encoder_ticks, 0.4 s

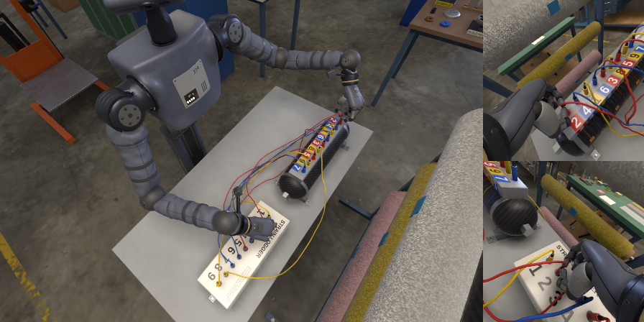R joints 12 20 -13 100 43 -73 -8, 506 -143 91, -11 23 -97, 87 49 2, 0, tips 18 36 104, 19 54 106, 6 45 62, -10 43 56, -22 42 51. L joints 16 45 5 92 71 -80 -16, 516 382 193, -10 -24 -97, -93 38 0, 0, tips 18 -35 107, 19 -54 109, 6 -44 74, -10 -40 66, -21 -39 60. Torso joints 818. Base. Camera 661 -359 978, -38 37 -85, 78 63 -8
2190,2272,1895,3191,2541,1223,1959,0,18,36,104,19,54,106,6,45,62,-10,43,56,-22,42,51,2227,2560,2099,3099,2852,1132,1867,0,18,-35,107,19,-54,109,6,-44,74,-10,-40,66,-21,-39,60,818,0,0,2048

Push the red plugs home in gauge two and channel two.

2189,2267,1889,3168,2536,1232,1949,0,20,53,96,22,38,97,6,44,63,-11,42,57,-22,42,51,2228,2553,2093,3082,2848,1141,1853,0,19,-49,99,22,-41,100,6,-44,70,-10,-40,62,-20,-40,56,817,0,0,2048
